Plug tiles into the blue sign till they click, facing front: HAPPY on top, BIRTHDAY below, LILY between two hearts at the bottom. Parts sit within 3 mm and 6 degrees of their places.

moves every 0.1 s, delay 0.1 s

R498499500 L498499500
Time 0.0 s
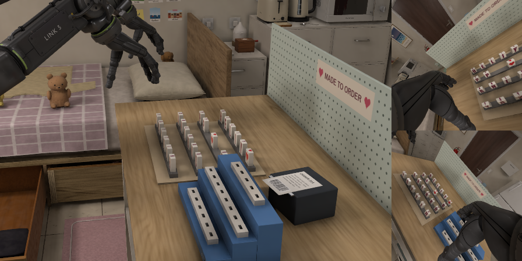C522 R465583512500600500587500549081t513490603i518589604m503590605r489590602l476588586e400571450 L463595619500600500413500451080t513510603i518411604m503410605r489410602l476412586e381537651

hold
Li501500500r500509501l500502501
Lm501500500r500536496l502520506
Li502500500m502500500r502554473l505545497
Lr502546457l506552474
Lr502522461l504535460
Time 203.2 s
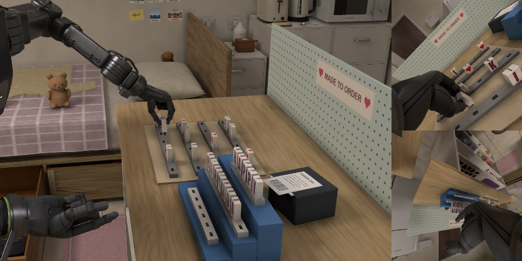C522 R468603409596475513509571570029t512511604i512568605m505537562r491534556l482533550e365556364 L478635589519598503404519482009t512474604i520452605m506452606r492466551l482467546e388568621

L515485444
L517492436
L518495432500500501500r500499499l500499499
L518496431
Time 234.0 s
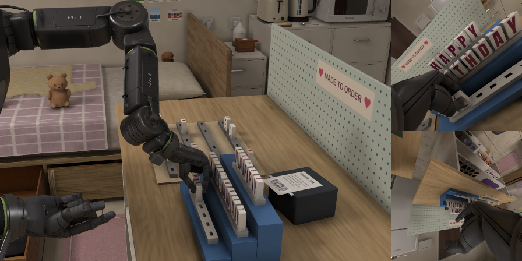C522 R467602408596475513509571570029t512511604i512568605m505537562r491534556l482533550e365556364 L503642500515599504405515472007t512471603i521452606m505451605r492464547l482465543e462562554

L501498502
L501496502
L500496502
hold
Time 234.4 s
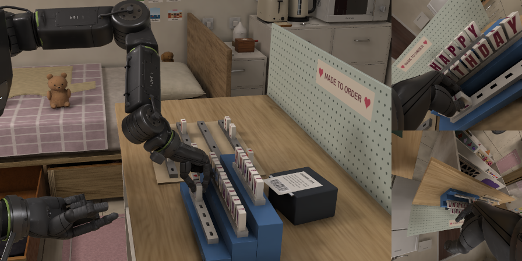C522 R468603408596475513509571570029t512511604i512568605m505537562r491534556l482533550e365557364 L503642500513599504405514473007t512472604i521453606m505451605r492464547l482465543e461561555

L500496501500500499500
hold
hold
L500498501t506460476i494521489m499519489
Lt501485495i498508497m500507497
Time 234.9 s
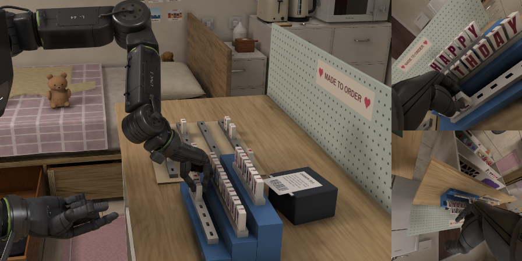C522 R468603408596475513509571570029t512511604i512568605m505537562r491534556l482533550e364556364 L503642500513599504405514473007t512472604i521453606m505451605r492464547l482465543e461561555

Lt500501500i500499500m500499500
L500499501t500501500i500499500
Lt500501500i500498500m500498500
Lt500501499i500498499m500498499
Lt500503499i500493499m500495499r500501501l500501501
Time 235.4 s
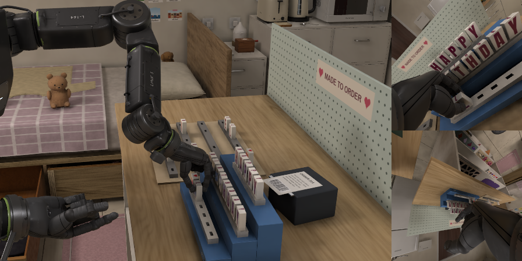C522 R468603408596475513509571570029t512511604i512568605m505537562r491534556l482533550e364556364 L503642500514599504405514473013t512476605i521451606m505449605r492464547l482465543e461561555

Lt501506499i499490499m500492500r500500503l501502502
Lt501505501i499492500m500494501r500501504l500501504
L499499502t501501501i499496500m500497501l500501503
L498491502t500504501i500494500m500492501r500503504
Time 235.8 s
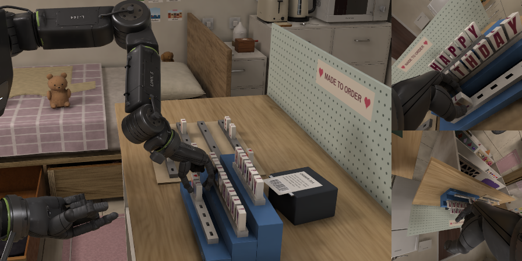C522 R468603408596475513509571570029t512511604i512568605m505537562r491534556l482533550e364556364 L503642500514599504405514473025t513481604i520442605m505444605r492464550l482467545e461561555

L496482502t500504500i500494500m500490500r500502503l500500501e498486505
L492476509500501500500m500489500r500501504l500500501e497482511
L489476520m500491500r500500502l500500501e494480522
L485483537500502499500m500498500l500500501e490482537
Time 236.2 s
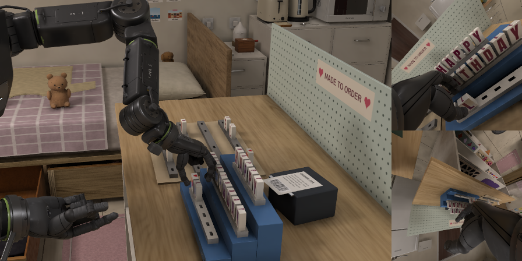C522 R468603408596475513509571570029t512511604i512568605m505537562r491534556l482533550e364556364 L501636501514599504405515473036t512484604i520437605m505434605r492467554l482467547e461558556

L483491552500502499500m500502500r500500501l500500501e485488549
L481497561500503499500m500504500l500500501e480492556
L480500565l500500502e474495561
L479501566501502499500e469497561
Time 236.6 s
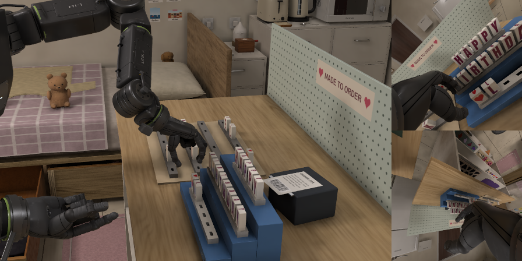C522 R468603408596475513509571570029t512511604i512568605m505537562r491534556l482533550e365556364 L496633518516599504404516476036t513485604i520436605m505435605r492467556l482467548e456552571

L479501566501502499500e462504562
L479502565500503499500e451515568
L479503565500503499500e439529570
L481506561e435533563
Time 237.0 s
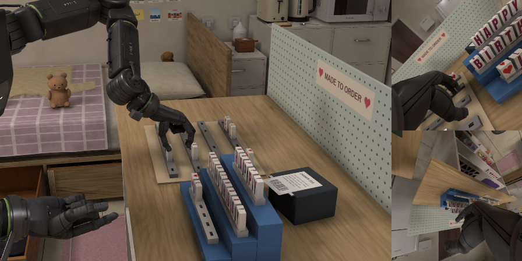C522 R468603408596475513509571570029t512511604i512568605m505537562r491534556l482533550e365556364 L489633540517599504404517479036t513485604i520436605m505436605r492467556l482467550e443553593

L483508556501502499500e436532550
Re501502500 L487512545501502499500e448525533
L491515532e463519520
L494512518500501499500
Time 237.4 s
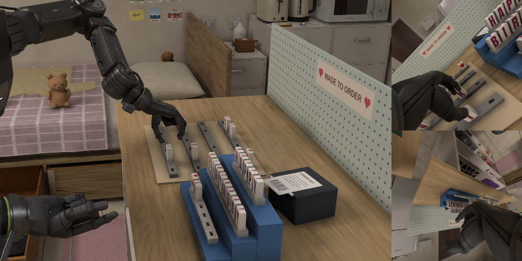C522 R468603409596475513509571570029t512511604i512568605m505537562r491534556l482533550e364556364 L484636558518598503403518482036t513485604i520436605m505436605r492467556l482467550e422564612

L497508509
L499503503500500499500
hold
hold
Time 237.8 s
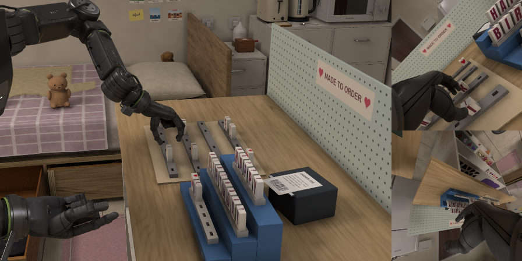C522 R468603409596475513509571570029t512511604i512568605m505537562r491534556l482533550e365556364 L483639561519598503403519483036t513485604i520436605m505436605r492467556l482467550e416567615

hold
hold
L499499500
L499499499
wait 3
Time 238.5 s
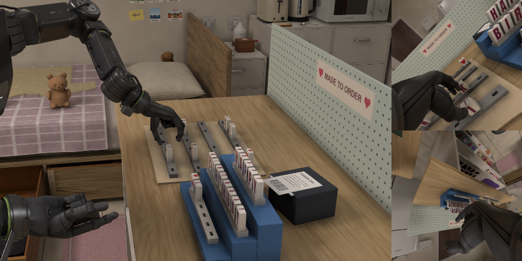C522 R468603409596475513509571570029t512511604i512568605m505537562r491534556l482533550e365556364 L483639561519598504403519482036t513485604i520436605m505436605r492467556l482467550e417567614

L499506500t500499500i500502500m500502500
L499512499t500495500i500505500m500505500e503508498
L499517499i500505500m500505500
L499517500i500505500m500505500
L500514501t500496500i500505500m500505500
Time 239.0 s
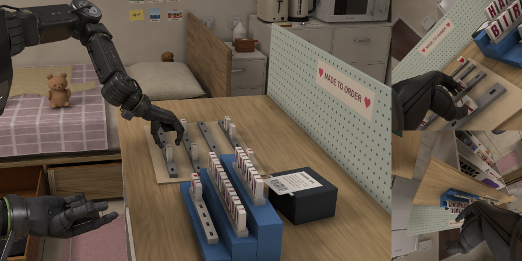C522 R468603409596475513509571570029t512511604i512568605m505537562r491534556l482533550e365556364 L483642561519598503403519482029t513482604i520440605m505440605r492467556l482467550e418569614

L499509501t500496500i500505500m500505500
L499504500t500496500i500506500m500505500
Lt500496500i500506500m500505500
Lt500496500i500506500m500505500
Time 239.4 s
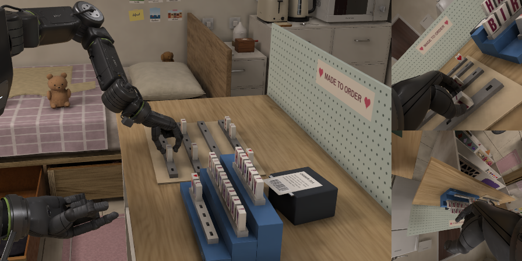C522 R468603409596475513509571570029t512511604i512568605m505537562r491534556l482533550e365556364 L483646561519598503403519482019t513478604i520446605m505446605r492467556l482467550e419571613

Lt500496500i500506500m500505500
Lt500495500i500506500m500505500
Lt500498499i499502499m500501499
Lt500493498i499503498m500502498r500500499
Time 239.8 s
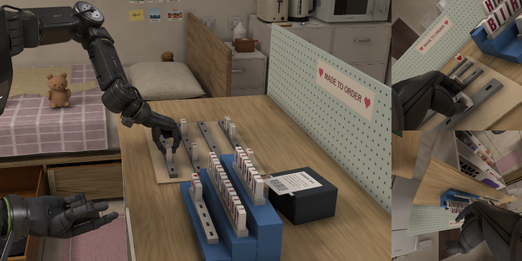C522 R468603409596475513509571570029t512511604i512568605m505537562r491534556l482533550e365556364 L483646561519598503403519482011t513475605i521451606m505451606r492467556l482467550e419571613

Lt501488496i498505497m500504497r500500497l501500498
L499495500t501487496m500505498
L499486500i499506498
L500475499r500500498l500500498
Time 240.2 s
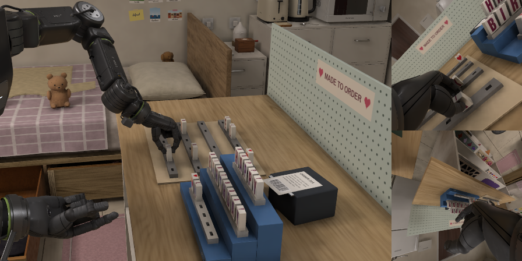C522 R468603409596475513509571570029t512511604i512568605m505537562r491534556l482533550e365556364 L483646561519598503403519482010t512474604i520452605m505451605r492467553l482467548e419571613

L500465495r500500498
L502463487500500501500m499506498r500500498l500500498
L504466476t502488497r500500498l500500498
L506476463500500502500
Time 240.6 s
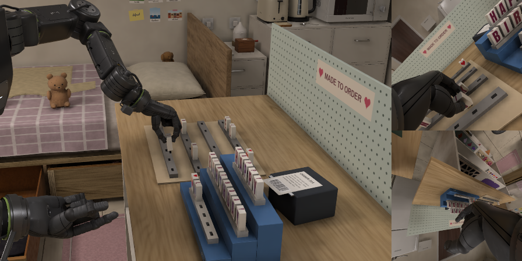C522 R468603409596475513509571570029t512511604i512568605m505537562r491534556l482533550e365556364 L483636559519598503403519482010t512474604i520452605m506451605r492467551l482467546e417568614

L509487449r500500498l500499498
L511495440500500502500e559496459
L511500434e561497450
Re500500500 L511501433499500501500m500505497r499499499l500499499e559490441
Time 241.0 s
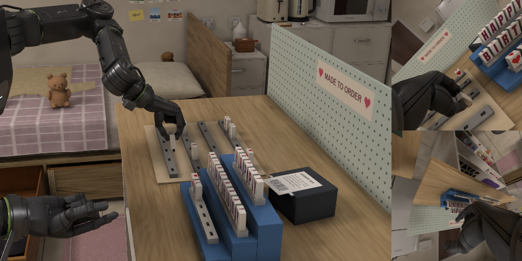C522 R468603409596475513509571570029t512511604i512568605m505537562r491534556l482533550e365556364 L487630544517599504403517482009t513474604i520452605m505451605r492467549l482466544e431566606

L511502432499500501500e555482433
L511502433499500501500e548475428
L511502433500500502500e541470421
L512502435r500499499e531469420
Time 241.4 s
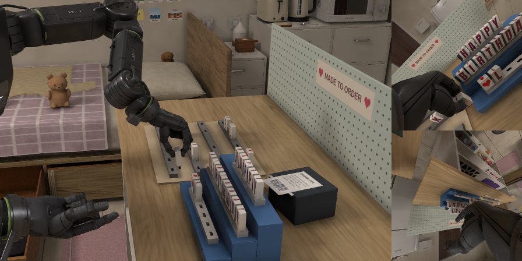C522 R468603408596475513509571570029t512511604i512568605m505537562r491534556l482533550e365556364 L491631521515599503403515482009t513474604i520452605m505451605r491466548l482465543e451561584

L513501437e522472420
L516503445499500501500e514486432
L520505455499500501500e508498450
L522507470
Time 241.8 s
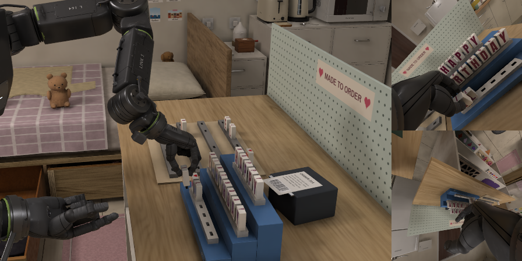C522 R468603408596475513509571570029t512511604i512568605m505537562r491534556l482533550e365556364 L496633499513599503403513482009t513474604i520452605m505451605r492465547l482465543e460553558

L521508484
L517505495
hold
L503501501
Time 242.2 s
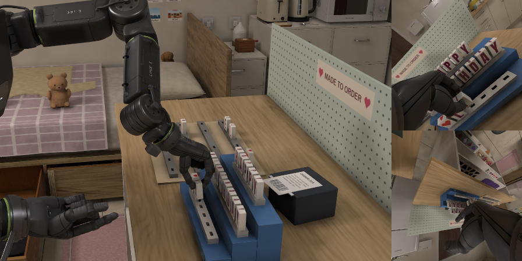C522 R468603408596475513509571570029t512511604i512568605m505537562r491534556l482533550e364556364 L504635491512599503403512481009t513474604i520451605m505452605r492465547l482465543e461555549

hold
hold
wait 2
Lt500488496m500504498r500499499
L499499502
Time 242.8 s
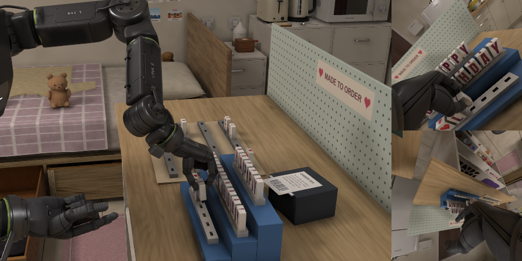C522 R468603408596475513509571570029t512511604i512568605m505537562r491534556l482533550e364556364 L505635491512599503403513482009t513474604i520451605m505452605r492465547l482465543e461556549

L499499503
hold
hold
hold
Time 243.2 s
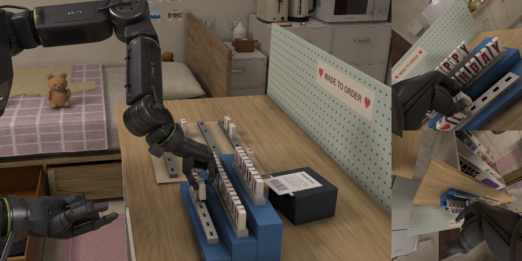C522 R468603408596475513509571570029t512511604i512568605m505537562r491534556l482533550e364556364 L505635491512599503403513482009t512473604i520451605m506451605r492464547l482465543e461556550

hold
L499502500498499504500
L500504500496498507500
L500506501497498507500
L500506501498499504500
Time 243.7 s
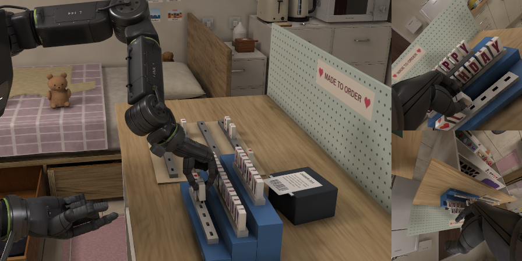C522 R468603408596475513509571570029t512511604i512568605m505537562r491534556l482533550e364556364 L504636491509600501402509481009t512473604i520451605m506451605r492464547l482465543e461556550

L499505501
L499504501
L499503501
L499503501
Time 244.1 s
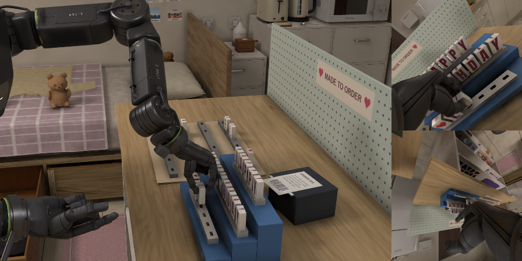C522 R468603408596475513509571570029t512511604i512568605m505537562r491534556l482533550e364556364 L505638491505600499402505480009t512473604i520451605m506451605r492464547l482465543e462558551

L499504501
L499504501
hold
hold
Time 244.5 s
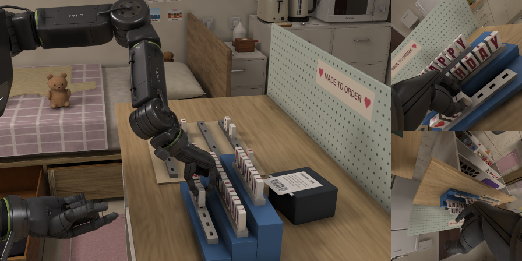C522 R468603408596475513509571570029t512511604i512568605m505537562r491534556l482533550e364556364 L505640491505600499402505480009t512473604i520451605m506451605r492464547l482465543e462559550

hold
hold
L499503501t503477490i497513495m499511495r500500501
L499506501t506462478i495521490m498519490l500500501e501503495
L499511502t508455467i494526485m498524485e501506494
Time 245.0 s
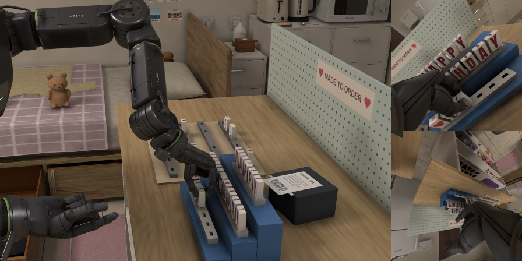C522 R468603408596475513509571570029t512511604i512568605m505537562r491534556l482533550e364556364 L504640491505600499402505480009t512473604i520452605m506451605r492464547l482465543e462559550

L499513501l501500500
L499515501t509455466i493526485m497524484l500500499
L499518502t509456467r500499499
L500518502
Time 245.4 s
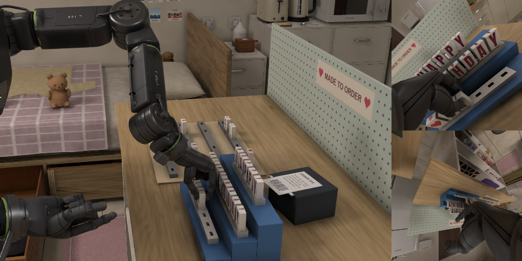C522 R467603408596475513509571570029t512511604i512568605m505537562r491534556l482533550e365556364 L504642491506600499402506479007t512471603i520452605m505451605r492464548l482465543e462560549

L500516501
L500509501
L500503501
L500499501
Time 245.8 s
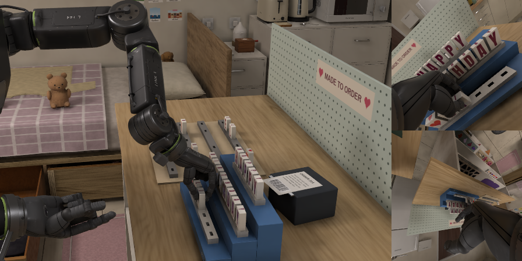C522 R467603408596475513509571570029t512511604i512568605m505537562r491534556l482533550e365557364 L504642491507600499402506479007t512471603i521452605m506451604r492463547l481465543e462561549

L499496501
L499496501
hold
hold
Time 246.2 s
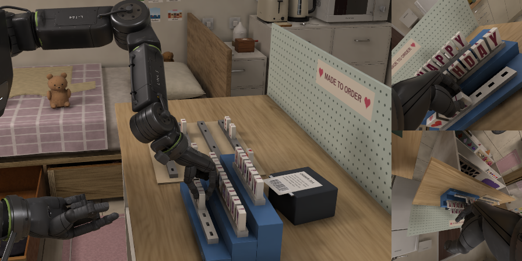C522 R468603408596475513509571570029t512511604i512568605m505537562r491534556l482533550e365557364 L505642491505600499402505479007t512472603i521453605m506452605r492463547l481465543e462560550

L499498501t506461477i495520490m498519489
L499499501t502486495i498507497m499507497
Lt500501500i500499500m500499500
Lt500501500i500499500
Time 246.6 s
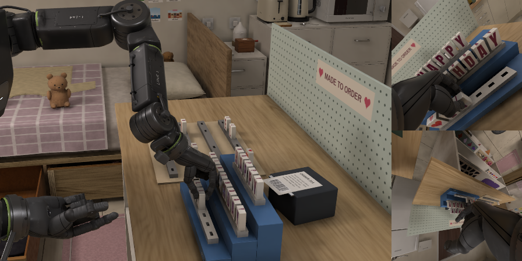C522 R468603408596475513509571570029t512511604i512568605m505537562r491534556l482533550e364556364 L505641491505600499402505480009t512473604i520452605m505451605r492463547l481465543e462560550

Lt500501500i500498500m500498500
Lt500501499i500498499m500498499
Lt500504499i500494499m500495499r500501501l500500501
Lt501506500i500492500m500493500r500500503l500500502
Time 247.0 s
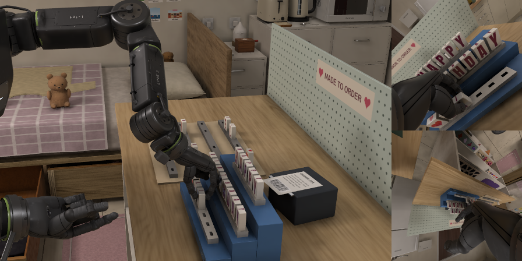C522 R468603408596475513509571570029t512511604i512568605m505537562r491534556l482533550e364556364 L505641491505600499402505480013t512475604i520450605m506449605r492463547l481465543e462560550

Lt501504501m500492501r500501504l501502504
L499494501t501504501i500494500m500489501r500503504l501503504
L498485502t500505501i500493500m500485501r500502505l501502504e499488501
L495477507m500484500r500500503l500500503
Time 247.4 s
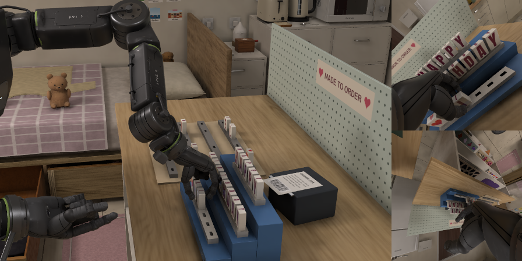C522 R468603408596475513509571570029t512511604i512568605m505537562r491534556l482533550e364556364 L504641491505600499402505480025t513481604i520441605m505444605r492466551l482467547e462560550

L492475517m500484500r500499503
L489479532m499487500r500500502l500500501
L485487546500500499500m500497500l500500501e490484543
L482493558501500499500m500504500e486487551
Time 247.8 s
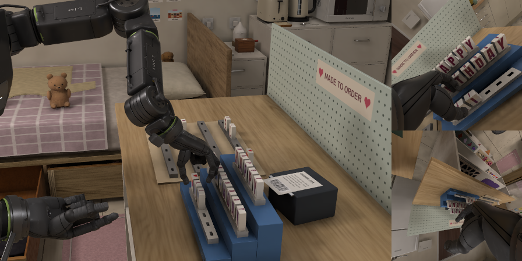C522 R468603408596475513509571570029t512511604i512568605m505537562r491534556l482533550e365556364 L501633497506600499402505480040t512484605i520437605m505428605r492466555l482467549e461554556

L480497564501500498500m500508500e482491555
L481499566501500498500m500507500e478495556
L484500567501501498500
L490500567e466510563
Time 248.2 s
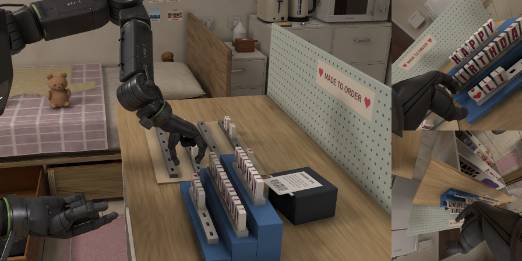C522 R468603408596475513509571570029t512511604i512568605m505537562r491534556l482533550e365556364 L495632518508600500402508480036t512485605i520436605m505435605r492466555l482467550e455550574

L498500567501500498500e460523565
L508501566501500498500e457531560
L517501566501500498500e457531550
L525501564501500498500
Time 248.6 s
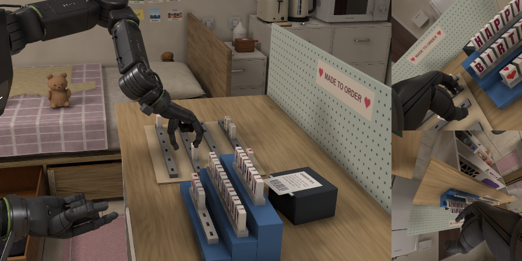C522 R468603409596475513509571570029t512511604i512568605m505537562r491534556l482533550e365556364 L496632540510599500402510481036t512485605i520436605m505436605r492466555l482467550e442556596

L529501561501500497500
L532500559501500497500e477513519
L533500559501500497500e481510514
L533500560501500497500e487507509
